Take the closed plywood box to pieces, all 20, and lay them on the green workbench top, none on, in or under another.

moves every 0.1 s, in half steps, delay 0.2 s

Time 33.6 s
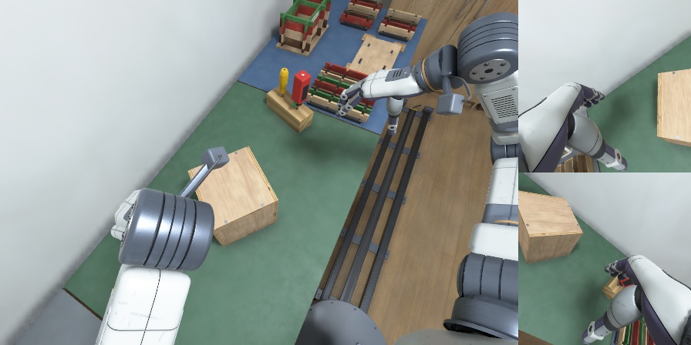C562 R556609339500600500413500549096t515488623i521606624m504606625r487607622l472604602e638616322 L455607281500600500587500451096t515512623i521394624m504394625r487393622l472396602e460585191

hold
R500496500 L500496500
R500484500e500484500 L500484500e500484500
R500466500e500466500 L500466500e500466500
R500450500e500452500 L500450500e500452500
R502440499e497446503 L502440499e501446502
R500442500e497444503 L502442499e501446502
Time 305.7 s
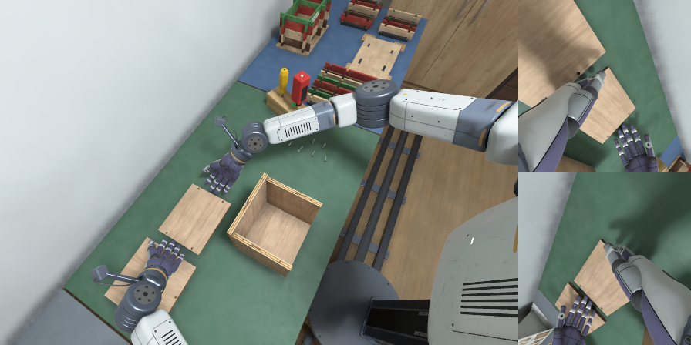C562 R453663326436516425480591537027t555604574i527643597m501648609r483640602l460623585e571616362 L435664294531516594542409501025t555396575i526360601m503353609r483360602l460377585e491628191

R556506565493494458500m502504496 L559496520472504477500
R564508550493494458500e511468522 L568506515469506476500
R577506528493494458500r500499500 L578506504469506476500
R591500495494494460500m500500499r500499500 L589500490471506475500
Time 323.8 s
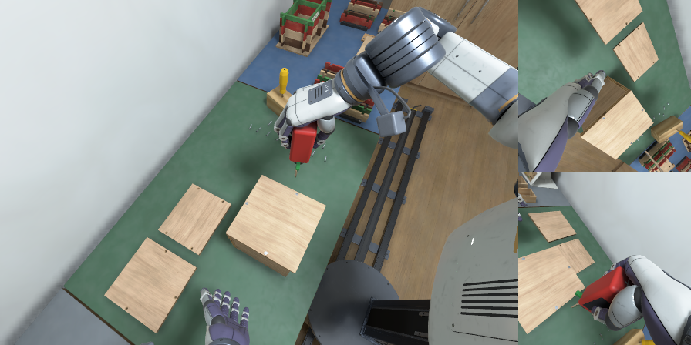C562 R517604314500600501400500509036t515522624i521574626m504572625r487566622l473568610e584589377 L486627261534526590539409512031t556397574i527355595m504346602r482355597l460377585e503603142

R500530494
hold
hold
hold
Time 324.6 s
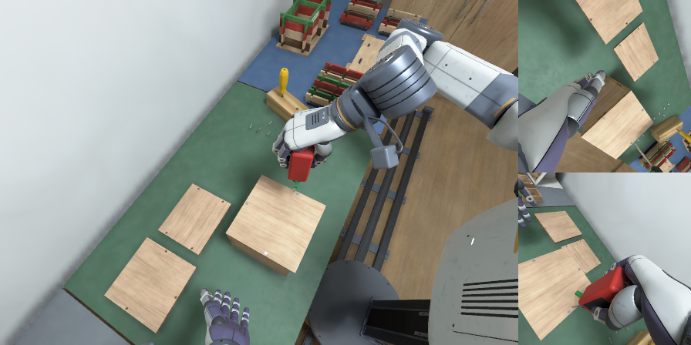C562 R517609313500600501400500509036t515522624i521574626m504572625r487566622l473568610e582592376 L486627261534526590539409512031t556397574i527355595m504346602r482355597l460377585e503603142

R517506498
R510506499
R503506500
R500506500
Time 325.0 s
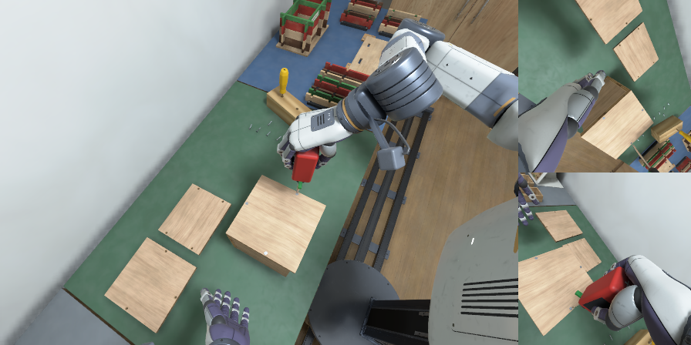C562 R520610312500600501400500509036t515522624i521574626m504572625r487566622l473568610e584593377 L486627261534526590539409512031t556397574i527355595m504346602r482355597l460377585e503603142

R500508500
R502508499
R502510499
R502512499
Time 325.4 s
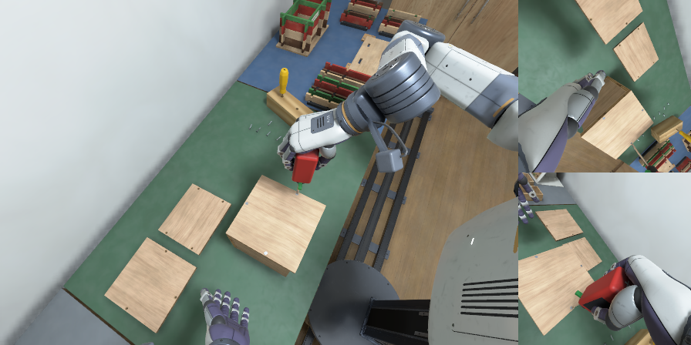C562 R520612313500600501400500510036t515522624i521574626m504572625r487566622l473568610e584594377 L486627261534526590539409512031t556397574i527355595m504346602r482355597l460377585e503603142

R500514500
R500518500t503538485i500474492m501485495
R501522502
R501526502t496538485i500473492m501488497
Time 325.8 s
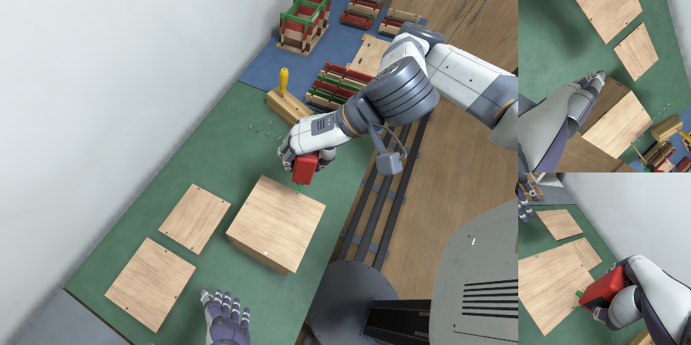C562 R520612312499600501401499510035t520522624i520574625m503570624r487566622l473568610e585595377 L487627261534526590539409512031t556397574i527355595m504346602r482355597l460377585e503603142

Rt497540484i500475493m501490497
R500524503
hold
hold
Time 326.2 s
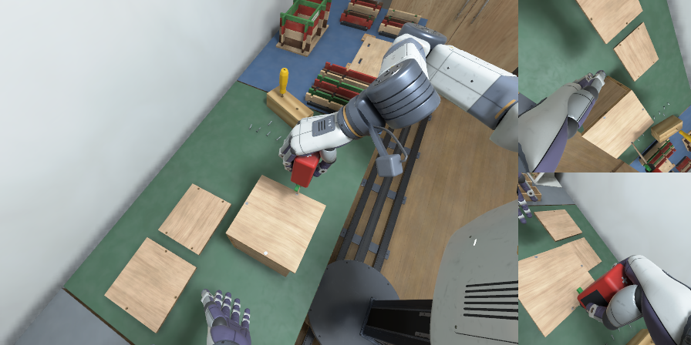C562 R520613312498600501401498511034t526523624i519574625m504569624r487566622l473568610e585595377 L487627261534526590539409512031t556397574i527355595m504346602r482355597l460377585e503603142

R500524503
R500522503
hold
hold
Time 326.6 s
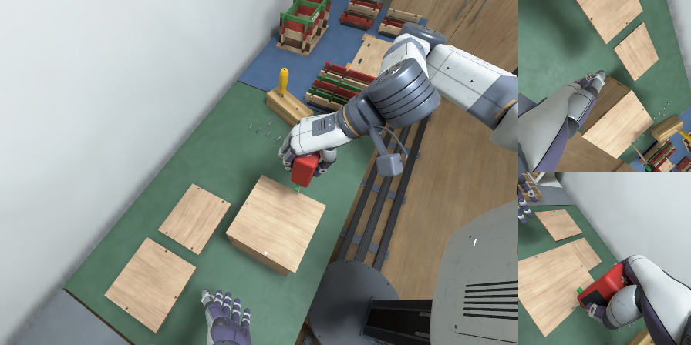C562 R520612312498600501401498510034t526523624i519574625m504569624r487566622l473568610e585595377 L487627261534526590539409512031t556397574i527355595m504346602r482355597l460377585e503603142

R500522503
hold
hold
hold
